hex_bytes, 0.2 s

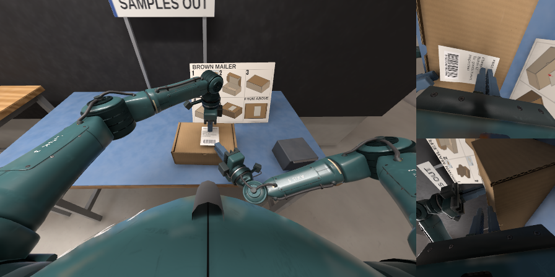R 38 419 325, -46 11 88, -1 99 -13, 10. L 9 425 436, -1 100 1, 3 0 100, 4. Base. Head 0 49. Camera 528, 0 75 66, 100 0 0

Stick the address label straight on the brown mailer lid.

8947DC70C800800800E817FF7C179B800800800D27800800800800800
